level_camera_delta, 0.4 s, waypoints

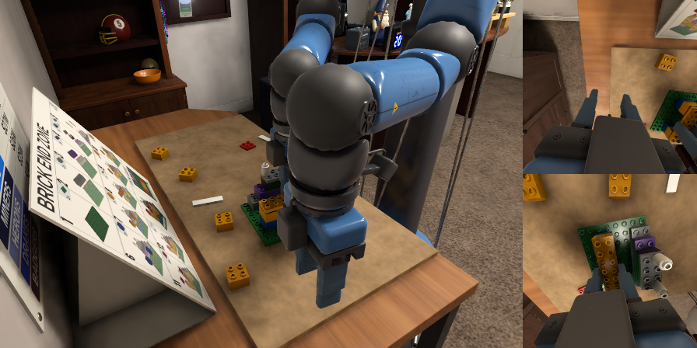R 44 373 514, 0 100 0, -40 0 92, 31. L 55 336 283, 0 100 0, -36 0 93, 43. Base. Camera 446, -2 54 84, 100 4 0

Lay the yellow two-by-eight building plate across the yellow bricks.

R501518500500500500469 L500500500 B500500500
